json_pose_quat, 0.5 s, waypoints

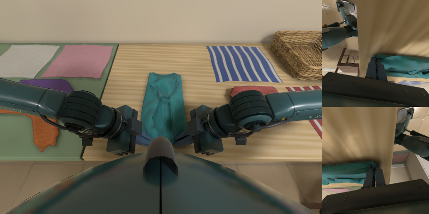R 297 -57 18, 9 55 -83, -99 -1 -11, 5. L 297 41 18, 10 -53 -84, 99 1 11, 3. Base. Head 0 52. Camera 104 0 424, 62 0 -79, 0 -100 0
{"right": {"position": [0.297, -0.057, 0.018], "rotation": [0.237, -0.691, 0.663, 0.164], "gripper": 0.005}, "left": {"position": [0.297, 0.041, 0.018], "rotation": [0.234, 0.685, 0.672, -0.155], "gripper": 0.003}, "base": [0.000, 0.000, 0.000], "head": [-0.001, 0.906]}

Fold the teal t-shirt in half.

{"right": {"position": [0.299, -0.057, 0.021], "rotation": [0.233, -0.691, 0.664, 0.165], "gripper": 0.000}, "left": {"position": [0.300, 0.040, 0.021], "rotation": [0.233, 0.685, 0.672, -0.154], "gripper": 0.000}, "head": [0.001, 0.906]}
